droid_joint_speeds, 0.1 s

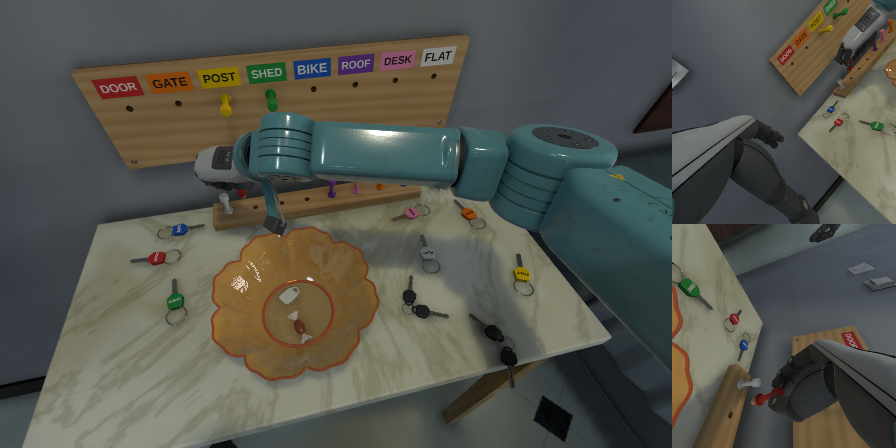R joints 87 14 -85 88 36 -47 11, 622 64 131, 56 -4 -83, 35 92 18, 9, tips 15 33 124, 23 56 125, 6 59 125. L joints 82 92 -54 121 86 -70 23, 451 400 240, -1 0 -100, -99 15 1, 96, tips 15 12 123, 21 -106 124, 4 -106 125. Torso joints 233. Base. Head -13 49. Camera 175 -17 504, 64 -14 -75, -22 -98 0

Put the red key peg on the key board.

[-0.05, -0.14, -0.07, 0.34, -0.85, -0.27, 0.14, 1.00, 0.000, 0.000, 0.000, 0.000, 0.000, 0.000, 0.000, 0.000, 0.000, 0.00, 0.01, 0.00, 0.00, 0.00, 0.01, -0.01, 0.00, 0.000, 0.000, 0.000, 0.000, 0.000, 0.000, 0.000, 0.000, 0.000, 0.000, 0.000, 0.000, 0.00, 0.00, 0.00]
